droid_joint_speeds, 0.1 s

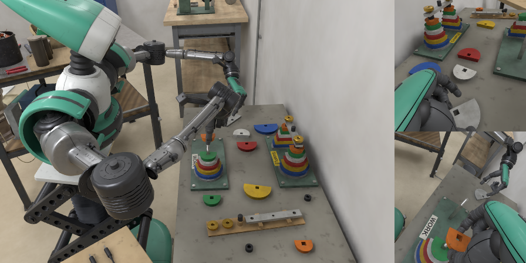R joints 107 52 -87 109 123 -68 -34, 424 -66 981, -13 1 -99, 0 100 1, 15, tips 16 26 124, 15 66 125, 7 45 62, -10 43 55, -22 42 51. L joints 76 65 -69 80 126 -73 -34, 509 276 873, -39 -33 -86, -65 76 0, 35, tips 15 -13 124, 15 -81 125, 7 -44 74, -10 -40 66, -22 -39 59. Torso joints 197. Base. Camera 423 -850 1531, -3 83 -56, 100 1 -5

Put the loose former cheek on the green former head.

[0.00, -0.01, 0.00, 0.00, 0.00, 0.00, 0.01, 1.00, 0.000, 0.000, 0.000, 0.000, 0.000, 0.000, 0.000, 0.000, 0.000, 0.000, 0.000, 0.000, 0.000, 0.000, 0.000, -0.02, 0.02, 0.01, -0.03, 0.05, -0.01, -0.02, 0.63, 0.000, 0.000, 0.000, 0.000, 0.000, 0.000, 0.000, 0.000, 0.000, 0.000, 0.000, 0.000, 0.000, 0.000, 0.000, 0.000, 0.000, 0.000, 0.00]
